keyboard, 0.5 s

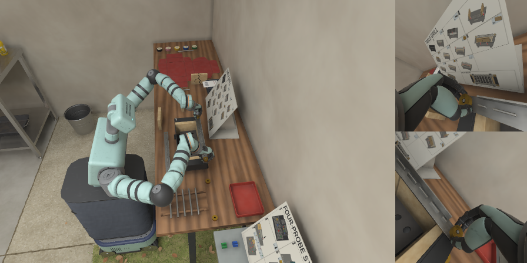R 41 1034 806, 0 100 0, 97 0 24, 18, tips 11 23 104, 20 54 105, 5 53 105. L -3 1034 1142, 0 100 0, -54 0 -84, 18, tips 13 -23 104, 19 -55 105, 4 -54 104. Base. Camera 2026, 0 72 70, 100 0 0

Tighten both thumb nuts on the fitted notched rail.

R> e8 x18 thumb 1 8 -7 index -1 -5 -3 middle 0 -3 -3 L> e8 x16 thumb 0 -3 -3 index 0 2 -1 middle 0 2 -1
